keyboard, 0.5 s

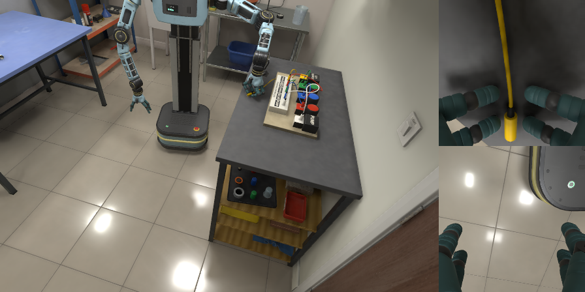R -478 1163 1452, 0 100 0, 100 0 -4, 112, tips 19 -66 131, 19 66 131, -19 66 131, -19 -66 131. L 256 770 1156, 0 100 0, 61 0 -79, 23, tips 19 20 108, 19 -20 108, -19 -19 109, -19 19 109. Base. Camera 1612, 7 72 69, 100 -9 0

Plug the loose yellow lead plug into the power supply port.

L> x10 thumb 0 -7 1 index 0 6 1 middle 0 6 0 ring 0 -6 1
